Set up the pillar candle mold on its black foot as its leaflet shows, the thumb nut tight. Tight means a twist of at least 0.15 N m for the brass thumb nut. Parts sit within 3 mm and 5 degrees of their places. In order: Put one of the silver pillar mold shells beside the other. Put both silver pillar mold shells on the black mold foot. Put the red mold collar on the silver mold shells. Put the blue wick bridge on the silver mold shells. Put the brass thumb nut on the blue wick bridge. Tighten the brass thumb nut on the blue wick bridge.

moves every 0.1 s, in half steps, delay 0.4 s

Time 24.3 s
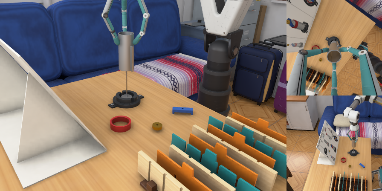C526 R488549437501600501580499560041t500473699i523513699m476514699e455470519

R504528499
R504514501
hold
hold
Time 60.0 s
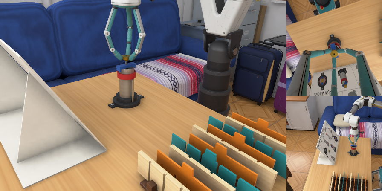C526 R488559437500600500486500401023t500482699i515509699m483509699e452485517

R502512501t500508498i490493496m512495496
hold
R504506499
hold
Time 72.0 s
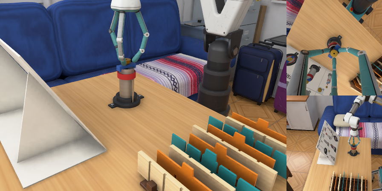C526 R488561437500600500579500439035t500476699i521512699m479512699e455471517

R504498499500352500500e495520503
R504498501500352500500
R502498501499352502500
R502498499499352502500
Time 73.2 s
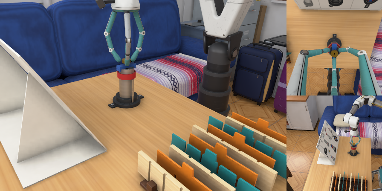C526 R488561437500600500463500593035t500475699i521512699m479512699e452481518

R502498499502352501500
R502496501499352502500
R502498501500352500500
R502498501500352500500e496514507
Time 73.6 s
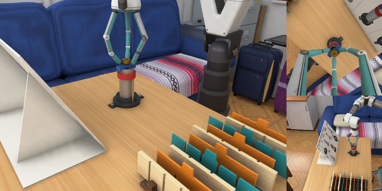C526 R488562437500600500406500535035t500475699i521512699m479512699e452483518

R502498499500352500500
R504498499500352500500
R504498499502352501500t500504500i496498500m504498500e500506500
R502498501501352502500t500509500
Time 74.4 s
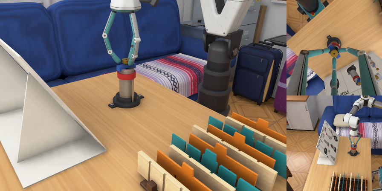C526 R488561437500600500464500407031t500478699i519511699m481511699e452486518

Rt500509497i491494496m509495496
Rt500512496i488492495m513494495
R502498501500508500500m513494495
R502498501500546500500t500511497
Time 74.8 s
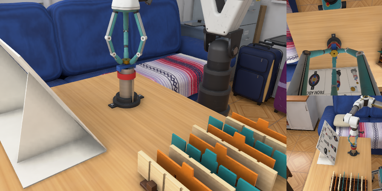C526 R488561437500600500508500400025t500480699i516510700m484509700e452487518

R502498499500592500500i488492495m513493495
R504498499500626500500i487492495
R504496499500640500500t500511497i485493495m512491495e499492504
R504496499500644500500
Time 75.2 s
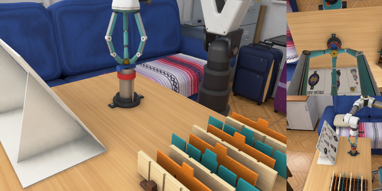C526 R488562437500600500506500400023t500482698i515509699m485509699e452487518

R504496499500646500500
R502498499500648500500e501486502
R502498499500648500500
R502498499499648502500
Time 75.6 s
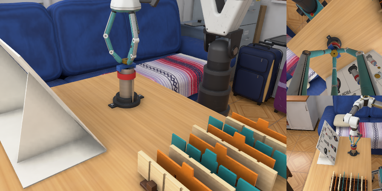C526 R488562437500600500434500425022t500482699i515509699m485509699e452486518

R502498499500648500500
R502498499500648500500
R502498499498648499500e500488506
R502498499499648502500
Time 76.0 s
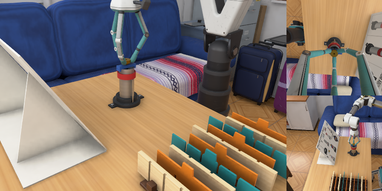C526 R488562437500600500400500498022t500482699i515509699m485509699e452484517

R502498499499648502500
R502498499500648500500
R502498501500648500500
R502498501500648500500
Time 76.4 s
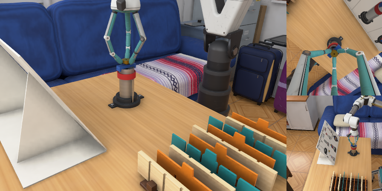C526 R488562437500600500424500565022t500483699i515509699m485509699e452483517

R504498499500648500500
R504498499500648500500e503478505
R504498499500648500500
R502498499500648500500
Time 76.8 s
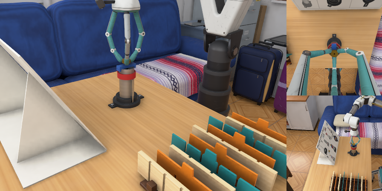C526 R488562437500600500497500600022t500483699i515509699m485509699e453480517

R502498499500648500500
R502498499500648500500
R504498501499648502500e503482503
R504498499500648500500i485491494m512490495
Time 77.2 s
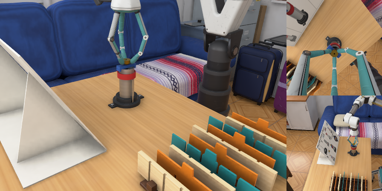C526 R488562437500600500572500570022t500483699i515509699m485509699e453478517

R504498499500648500500
R502498499500648500500e506476502
R502498499500640500500t500508498i489494496m509493497
R502498499500602500500t500503499i496498499m503498499
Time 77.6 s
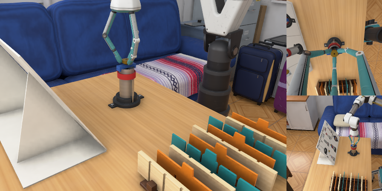C526 R488562437500600500600500494022t500483699i515509699m485510699e454475517

R502498501500560500500t500499500i501500500m500501500
R502498501i501501500m499501500
Rt500499500i501501500m498501500
Rt500498500i501502500m498501500
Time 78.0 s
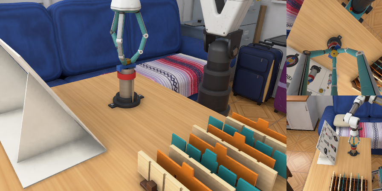C526 R488562437500600500559500419023t500482699i515508699m485509699e455470517

Rt500497500i502502500m497501500
Ri503502500
Rt500498500m498501500
R502498501500476500500m498501500
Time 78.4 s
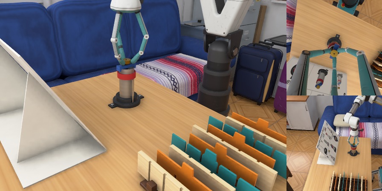C526 R488562437500600500550500413027t500480699i517509699m483510699e456470517

R502498499500432500500t500499500
R502498499500390500500t500499500
R502498501500366500500
R504498501500356500500e491522508
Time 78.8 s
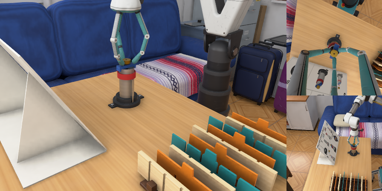C526 R488562437500600500552500415034t500477699i520512699m480512699e455470517

R504498501499354502500
R504496499499352502500
R504496499499352502500
R504498499500352500500e493518502
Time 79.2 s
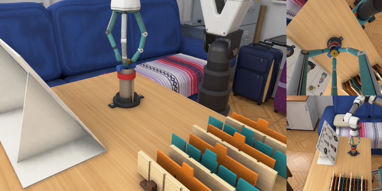C526 R488562437500600500590500456035t500476699i520512699m479512699e455473517

R502498501500352500500
R502498501500352500500
R502498501499352502500
R502498499499352502500
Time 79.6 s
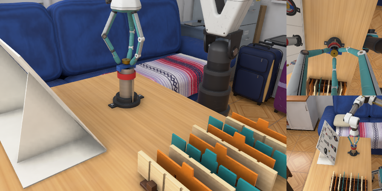C526 R488562437500600500593500537035t500476699i520512699m479512699e454476518

R502498499499352502500e498512499
R504498499501352502500
R502498501502352501500
R504498501500352500500
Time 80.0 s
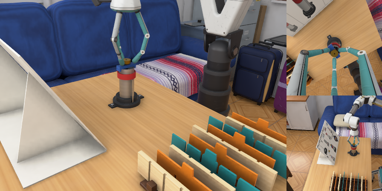C526 R488562437500600500535500594035t500476699i520512699m479512699e453479518

R502498501500352500500
R502498501500352500500
R502498499500352500500e496512505
R502496499500352500500
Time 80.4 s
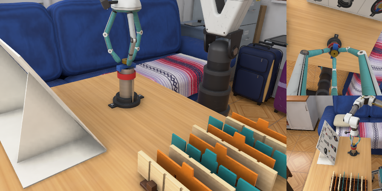C526 R488562437500600500445500584035t500476699i520512699m479512699e453481518

R504498501500352500500
R504498501499352502500
R504498501499352502500e499508502
R502496499499352502500
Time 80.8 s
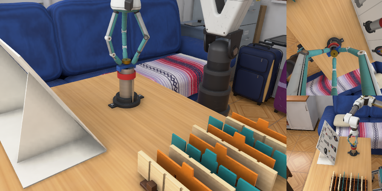C526 R488562437500600500401500516035t500476699i520512699m479512699e452484518

R502496499502352501500
R502498499502352501500t500504500i496498500m503498500
R502500499502352501500
R502498499500376500500t500504500
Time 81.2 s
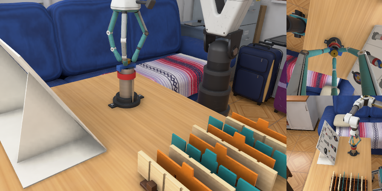C526 R488562437500600499416500446035t500476699i520512699m479512699e452485518

R504498501500420500500t500504500i496498500m503498500
Rt500504500
Rt500499500i497498500m503498500
R502498499t500501500m501499500
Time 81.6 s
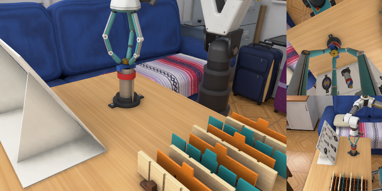C526 R488561437500600500492500400028t500480699i517510699m482511699e452487518

Rt500506498i492494497m507496498
R502498499499508502500t500512496i486491494m513493495
R502498501499546502500t500513496i484490494m515492495e499492504
R502498501500590500500i485491494
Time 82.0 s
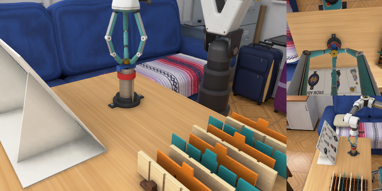C526 R488561437500600500508500400025t500480699i515510700m483509699e452488518

R502498499500624500500
R502498499500640500500i484492494m513491495
R504498499500646500500e501488502
R504498501498648499500
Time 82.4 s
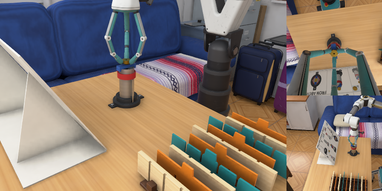C526 R488562437500600500496500400022t500482699i515509699m485509699e452487518

R502498501498648499500
R502498501500648500500
R502498499500648500500
R502498499500648500500e502486501
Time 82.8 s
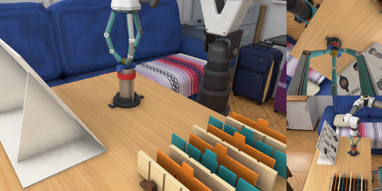C526 R488562437500600500427500432022t500482699i514509699m485509699e452486517

R504498499500648500500
R504498499500648500500
R504498499500648500500
R502498499498648499500
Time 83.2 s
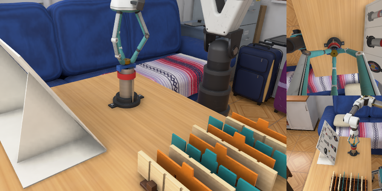C526 R488562437500600500402500518022t500482699i514509699m485509699e452484518

R502498499498648499500e501488502
R502498499500648500500
R502498499500648500500
R504498499500648500500
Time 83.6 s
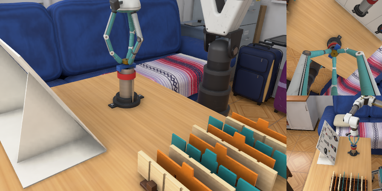C526 R488562437500600500439500579022t500483699i514509699m485509699e453482518

R504498499500648500500
R504498499500646500500e502482501
R502498499500646500500t500510497i484492495
R502498499500648500500
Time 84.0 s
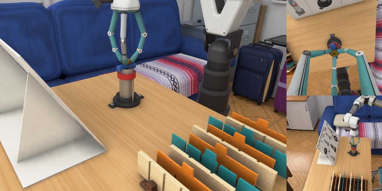C526 R488562437500600500528500596022t500483699i514510699m485509699e453479518

R502498499500648500500
R502498499500648500500e503480505
R504498499500648500500
R504498499500648500500
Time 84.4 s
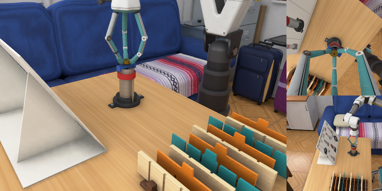C526 R488562437500600500590500545022t500483699i515510699m485509699e454476517

R502498499500648500500i483492494
R502498499500640500500t500508497i487494495m510493496
R502498499500604500500t500503499i496498499m504498499
R502498499498560499500t500499500i501500500m500501500
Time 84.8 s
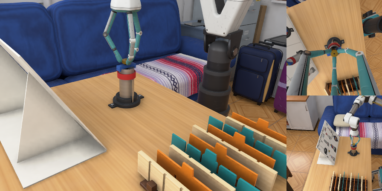C526 R488562437500600500593500464022t500482699i515509699m485509699e454473517

R502498501500526500500t500499500i501501500m499501500
Rt500499500i501502500m498501500
Rt500498500i501502500m497501500
Rt500497500i503502500m497501500
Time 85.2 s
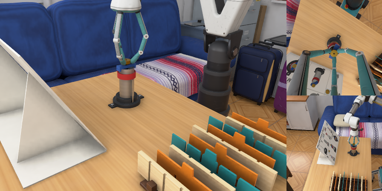C526 R488562437500600500553500415024t500481699i516509700m485509699e455471517

Ri504502500
Rt500498500m498501500
R502498499500476500500m498501500
R502498499500430500500e497506503
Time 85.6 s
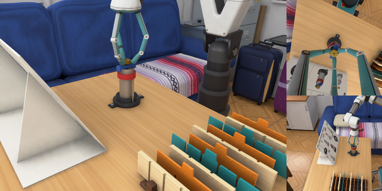C526 R488562437500600500550500413030t500478699i518511700m482511699e455471517

R502498501500390500500
R504498501499366502500t500499501
R504498501499356502500
R504498499500352500500
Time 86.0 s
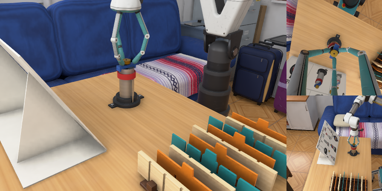C526 R488562437500600500556500417035t500477699i521513700m480512699e455471517

R502498499500352500500
R504498499500352500500e494518505
R502498499499352502500
R502498501499352502500
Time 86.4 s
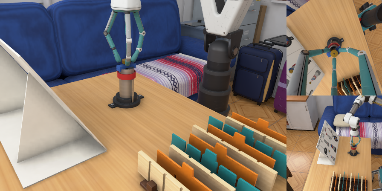C526 R488562437500600500599500486036t500475700i521513700m479512699e454474518

R502498501499352502500
R502498501500352500500
R502498501499352502500e498514501
R504498499501352502500
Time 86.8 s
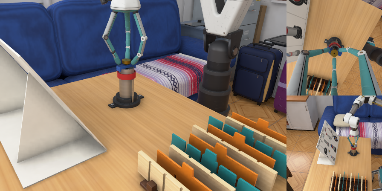C526 R488562437500600500577500564036t500475700i521513700m479512699e453477518

R504498499499352502500
R504500499500352500500
R502500501500352500500
R502498501500352500500
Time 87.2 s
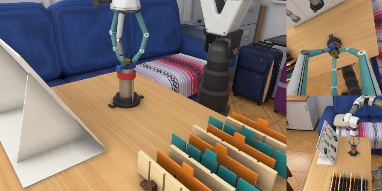C526 R488562437500600500515500599036t500475700i521513700m479512699e453480518

R502496501499352502500e496510505
R504498499499352502500
R502498499501352502500
R502498499502352501500
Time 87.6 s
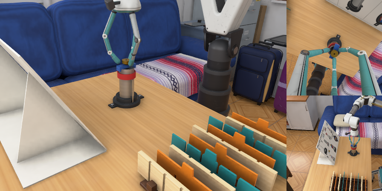C526 R488562437500600500429500570036t500475700i521513700m479512699e452483518

R504498501502352501500
R504498501500352500500e499508504
R502498501500352500500
R502498499500352500500
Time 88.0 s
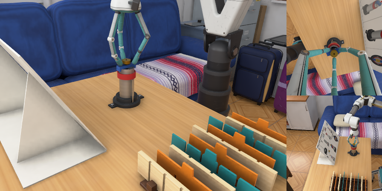C526 R488562437500600499400500505036t500475700i521513700m479512699e452484518

R502498499500352500500
R502498499499352502500
R502496501499376502500t500507500i495497500m504497501
R504498501499418502500t500512500i490494500m509495501
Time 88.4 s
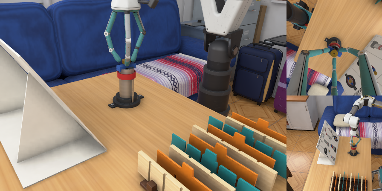C526 R488562437500600500437500422036t500475700i521513700m479512699e452486518

R504498499502458501500t500505499i495496499m505497499
Rt500513495i484490494m516491494
Rt500523490i472483486m528484486
R502498499t500530487i465479482m536480482
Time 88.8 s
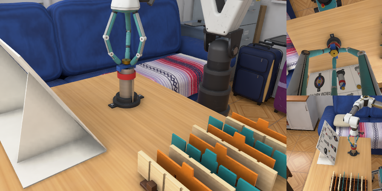C526 R488562437500600499499499400030t500479700i518511700m481511700e452487518

Ri466479482m535481482
hold
R502496499500508500500i467478482
R502496499498544499500
R502496499498586499500e498492508
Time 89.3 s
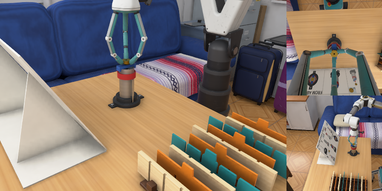C526 R488562437500600500511500401021t500484698i514510699m485508699e452488517

R502496499500616500500
R502496499500630500500
R502496499500634500500t500527489i465480482m533479483
R502496499500636500500e502488501
R502496499500638500500
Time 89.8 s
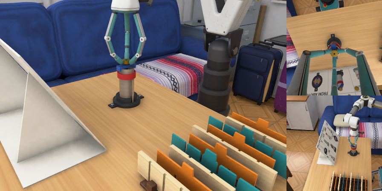C526 R488562437500600499483499402021t500484698i515508699m486509698e452487518

R502496499500638500500
R502496499500638500500
R502496499500638500500
R502496499500638500500e501486502
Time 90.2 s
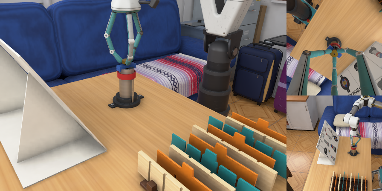C526 R488562437500600500420500440021t500484698i515508699m486509698e452485518

R502496499500638500500
R502496499500636500500
R502496499500636500500
R502496501500636500500
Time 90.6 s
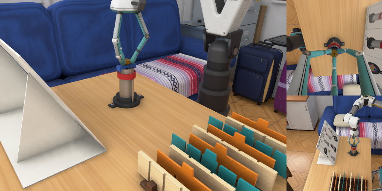C526 R488562437500600500401500513021t500484698i514509699m485509698e452484518

R502496501500636500500m533478483
R504496501500626500500e501488504
R506496502500616500500
R508496502500606500500
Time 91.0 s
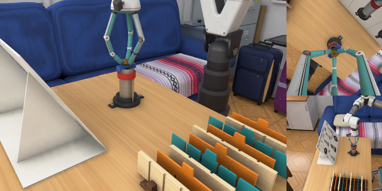C526 R488562437500600500438500579021t500484698i514509699m486509698e452482518

R510496503500602500500
R510496503500602500500i464481481m532478483
R512496502500602500500
R510496501500600500500i462483481m529477484e502486499
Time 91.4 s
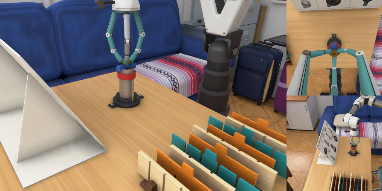C526 R488562437500600500496500600021t500484698i515508699m486509698e453480518

R511496499500600500500
R509496498500600500500i460486481m527477484
R509496497500600500500
R509496497500600500500m526476485
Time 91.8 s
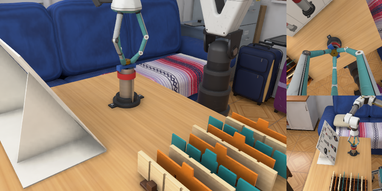C526 R488562437500600500551500586021t500483698i517506699m488509698e453479518

R508496494500600500500
R508496494499602498500i459488481m525475485e504484499
R506496494498602499500e504484499
R506494495498602499500t501529489i457491481m523474485
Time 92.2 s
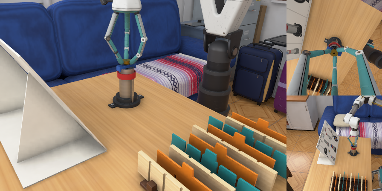C526 R488562436499600500589501545021t500482698i517505699m489509698e454477517

R506496495500596500500t501529489m522473485
R506494495501570498500t501529489i455492480m521472485
Rt501529489i455494480m520471485
R507496496498518499500t501529489i454495480m519470485
